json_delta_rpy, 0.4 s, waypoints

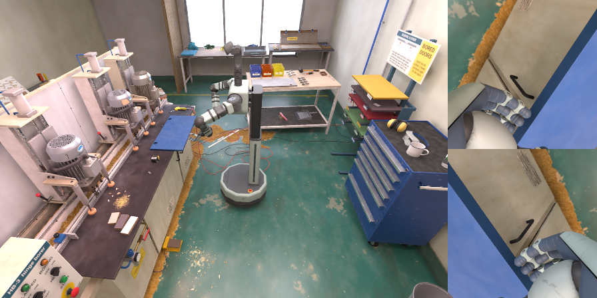R 492 -134 884, 99 14 8, 8 2 -100, 40, tips 12 13 104, 18 66 105, 4 65 105, -10 65 102. L 491 134 884, 99 -15 6, -7 -2 100, 37, tips 13 -15 104, 18 -64 105, 4 -65 105, -10 -65 102. Base. Camera -53 1790 2047, 11 -78 -61, -99 -11 -4

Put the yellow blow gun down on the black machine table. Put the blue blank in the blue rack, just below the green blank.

{"right": {"position": {"x": 18.9, "y": 41.7, "z": -32.7}, "rotation": {"roll": 0.1, "pitch": -0.6, "yaw": -3.4}, "grip": 0.46, "thumb": {"thumb_x": 0.4, "thumb_y": 0.7, "thumb_z": 0.0}, "index": {"index_x": 0.0, "index_y": -1.1, "index_z": 0.6}, "middle": {"middle_x": 0.0, "middle_y": -0.5, "middle_z": 0.6}, "ring": {"ring_x": 0.0, "ring_y": -0.7, "ring_z": 0.0}}, "left": {"position": {"x": 20.3, "y": -46.3, "z": -30.6}, "rotation": {"roll": 0.0, "pitch": -0.4, "yaw": 3.2}, "grip": 0.47, "thumb": {"thumb_x": 0.1, "thumb_y": 0.3, "thumb_z": 0.0}, "index": {"index_x": 0.0, "index_y": 0.1, "index_z": 0.0}, "middle": {"middle_x": 0.0, "middle_y": -0.4, "middle_z": -0.2}, "ring": {"ring_x": 0.0, "ring_y": 0.2, "ring_z": 0.0}}, "base": {"forward": 0.6, "left": 0.0, "turn_left": 0.0}}
